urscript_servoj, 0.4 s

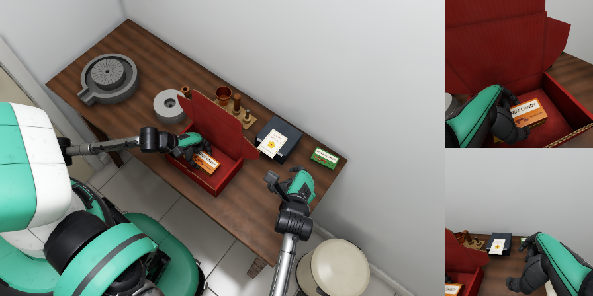R joints 66 100 -63 120 94 -37 46, 470 -331 1044, 15 54 -83, 97 -25 1, 39, tips 15 10 124, 15 84 125, 7 43 74, -10 40 66, -22 39 60. L joints 22 16 -47 114 9 -70 63, 438 -72 860, 0 -47 -88, -100 0 0, 30, tips 15 -16 125, 15 -77 126, 6 -45 63, -10 -42 56, -22 -42 51. Torso joints 275. Base. Camera 121 -411 1882, 34 28 -90, 63 -78 0
servoj([1.1480, 1.7467, -1.0994, 2.0975, 1.6436, -0.6378, 0.8107]) # right
rq_move(152) # right
set_thumb([0.015, 0.010, 0.124]) # right
set_index([0.015, 0.084, 0.125]) # right
set_middle([0.007, 0.043, 0.074]) # right
set_ring([-0.010, 0.040, 0.066]) # right
set_little([-0.022, 0.039, 0.060]) # right
servoj([0.3851, 0.2740, -0.8118, 1.9819, 0.1487, -1.2215, 1.0998]) # left
rq_move(175) # left
set_thumb([0.015, -0.016, 0.125]) # left
set_index([0.015, -0.077, 0.126]) # left
set_middle([0.006, -0.045, 0.063]) # left
set_ring([-0.010, -0.042, 0.056]) # left
set_little([-0.022, -0.042, 0.051]) # left
set_torso([0.275])
set_base([0.000, 0.000, 0.0000])

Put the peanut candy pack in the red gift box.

set_middle([0.007, 0.043, 0.075]) # right
set_ring([-0.010, 0.040, 0.067]) # right
set_little([-0.021, 0.039, 0.060]) # right
servoj([0.3850, 0.2735, -0.8119, 1.9812, 0.1478, -1.2213, 1.1003]) # left
rq_move(147) # left
set_thumb([0.014, -0.008, 0.125]) # left
set_index([0.015, -0.085, 0.126]) # left
set_middle([0.006, -0.044, 0.067]) # left
set_ring([-0.010, -0.041, 0.059]) # left
set_little([-0.022, -0.041, 0.053]) # left
